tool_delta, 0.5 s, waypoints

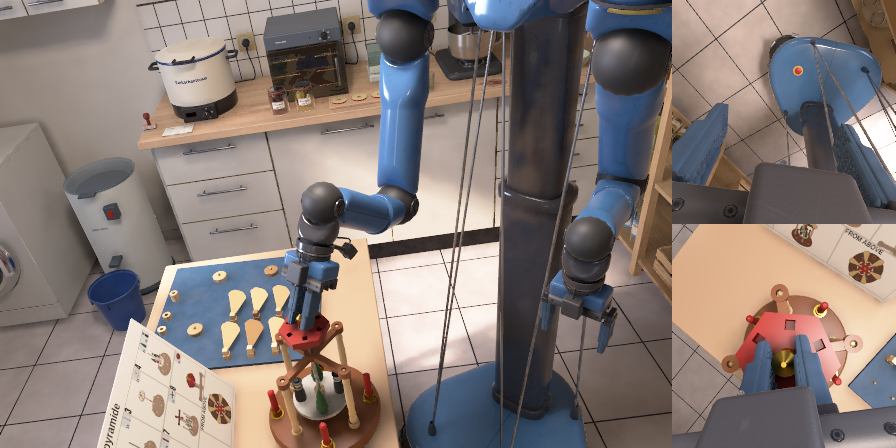R -166 725 743, -31 87 -39, -78 0 63, 21. L 339 833 746, 0 100 0, -76 0 65, 94. Base. Camera 1008, -8 57 82, 99 14 0

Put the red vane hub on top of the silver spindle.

R495499506500501499479 L500500500 B500500500
